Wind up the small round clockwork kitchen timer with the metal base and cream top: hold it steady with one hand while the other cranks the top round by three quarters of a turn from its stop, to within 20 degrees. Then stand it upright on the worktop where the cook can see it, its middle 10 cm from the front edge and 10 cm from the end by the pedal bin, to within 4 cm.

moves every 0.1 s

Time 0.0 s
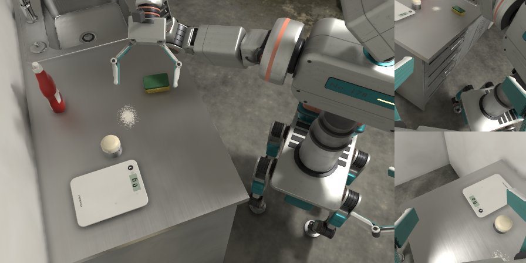C558 R465688404494560421400491500144e480725490 L602698329441546567573494568144e697727305

hold
R498503500501498502500
R496507500503496505500
R492513499505493509500
R489518499507489514500
R486523499509487516500
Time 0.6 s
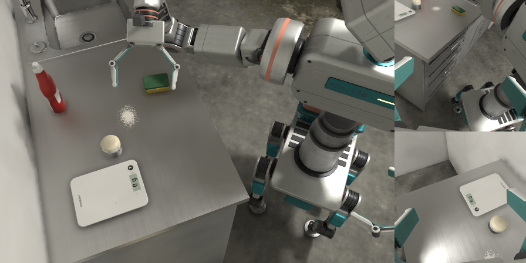C558 R463691403495563423402483493144e480724490 L602698329441546567573494568144e697727305

R485525500510485518495
R485526500511485518500
R486525500511485519494
R486525499511485519500
R486525499511485518495
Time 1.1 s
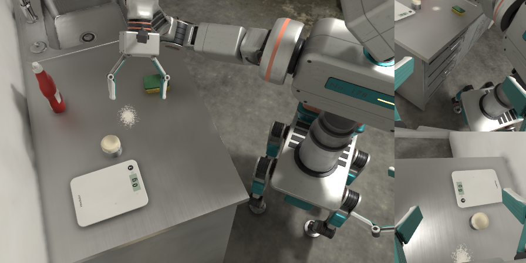C558 R458700403493571430411464472133e481723492 L602698329441546567573494568144e697727305

R486525499511485518500
R486525500512485518494
R486525500512485518500
R486524499512485517495
R486524499513485517500
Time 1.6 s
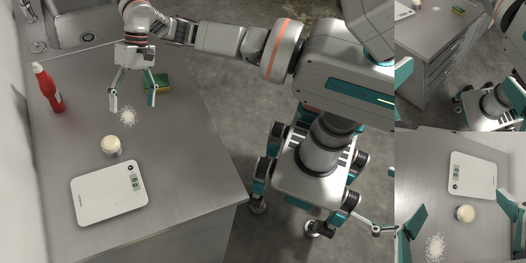C558 R452710403488579440429451449118e481721494 L602698329441546567573494568144e697727305

R486524498513485517494
R486524498513485517500
R486524498514484516495
R486523498514485516500
R486523497515485516495
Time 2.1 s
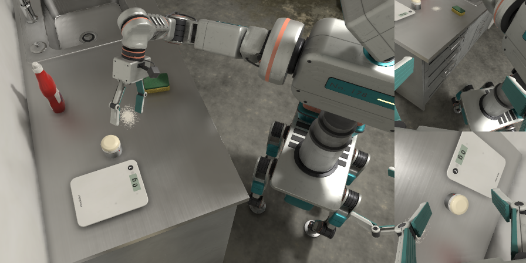C558 R446720402480586453457450425105e480718494 L602698329441546567573494568144e697727305

R486523497515485516500
R486523496516485515494
R485522495516485515500
R485521494516486514496
R485520494517486514500
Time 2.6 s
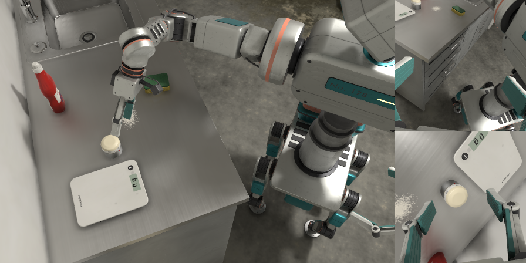C558 R441729401470590467483461409090e479713492 L602698329441546567573494568144e697727305

R486520493518487514500
R486520492518487514500
R486520492519487513500
R488519493518488512500
R489518495517489510500
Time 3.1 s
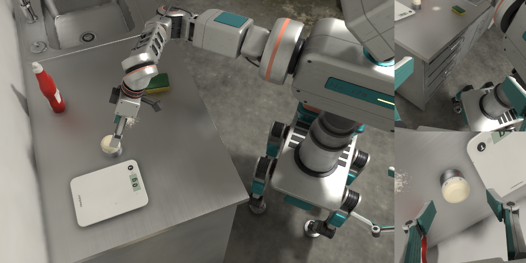C558 R436736398460590482503481402090e477704487 L602698329441546567573494568144e697727305

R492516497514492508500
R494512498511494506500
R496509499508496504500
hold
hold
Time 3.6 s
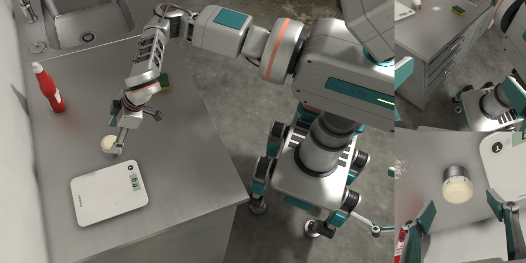C558 R433741397452588493514500401090e476700483 L602698329441546567573494568144e697727305

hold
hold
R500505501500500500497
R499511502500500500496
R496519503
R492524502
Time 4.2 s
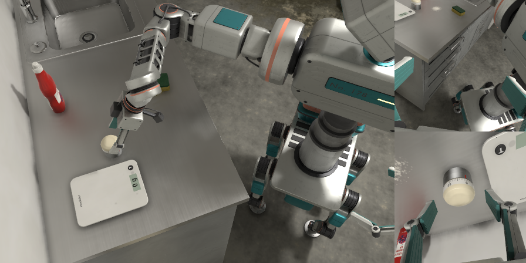C558 R432744397452588494514501401086e476701484 L602698329441546567573494568144e697727305

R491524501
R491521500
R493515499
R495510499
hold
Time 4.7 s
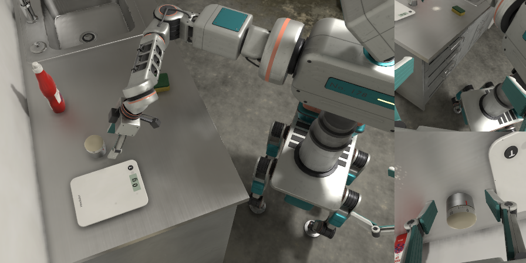C558 R429752398452588494514501401086e476702484 L602698329441546567573494568144e697727305

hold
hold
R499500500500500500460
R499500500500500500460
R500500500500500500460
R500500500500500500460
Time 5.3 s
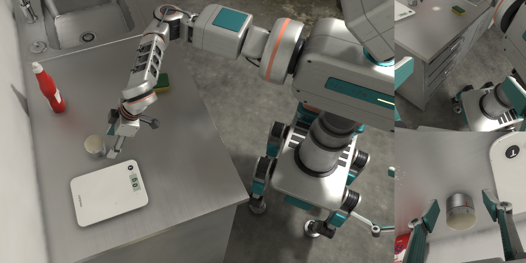C558 R429752397452588494514501401065e476702484 L602698329441546567573494568144e697727305

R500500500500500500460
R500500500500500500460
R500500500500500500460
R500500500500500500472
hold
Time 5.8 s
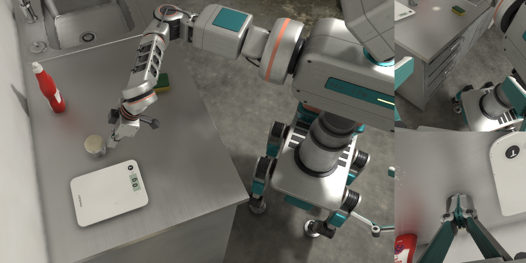C558 R429752398452588494514501401000e476702484 L602698329441546567573494568144e697727305

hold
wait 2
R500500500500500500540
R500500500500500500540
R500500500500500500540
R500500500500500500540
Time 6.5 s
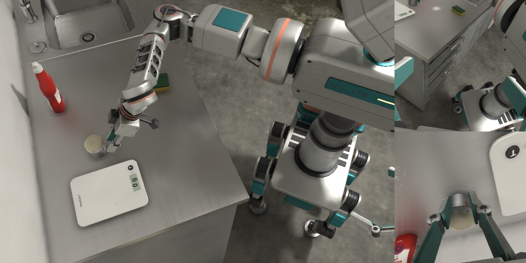C558 R429752398452588494514501401031e476702484 L602698329441546567573494568144e697727305

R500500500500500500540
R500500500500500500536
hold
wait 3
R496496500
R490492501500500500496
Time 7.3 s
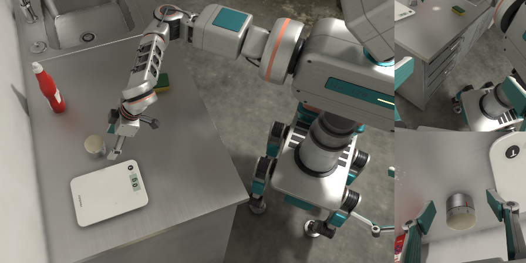C558 R429752398452588494514501401090e476702484 L602698329441546567573494568144e697727305

R483488501
R477487501
R473492501
R471498501
R476506500
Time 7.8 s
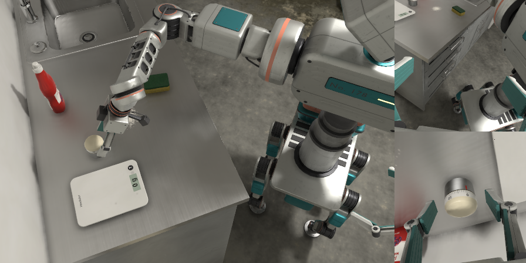C558 R420748398453588494514500401086e475700482 L602698329441546567573494568144e697727305

R481511499
R488511499
R493509499
hold
R499503500
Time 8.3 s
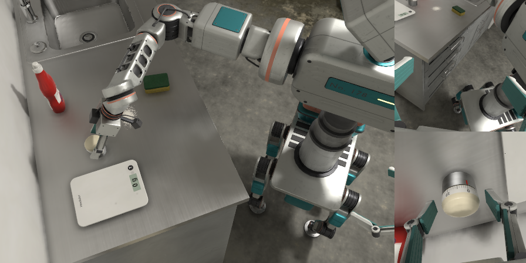C558 R415752398453588494514501401086e475699481 L602698329441546567573494568144e697727305

hold
R500501500500500500460
R500500500500500500460
R500500500500500500460
R500500500500500500460
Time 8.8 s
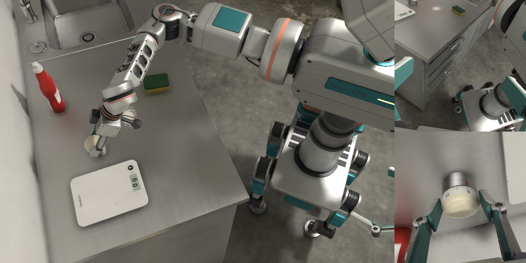C558 R415752398452588494514501401061e475699481 L602698329441546567573494568144e697727305

R500500500500500500490
R500500500500500500490
R500500500500500500490
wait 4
R504492500 L493503503499499500496
R510484499 L485507507498497500489
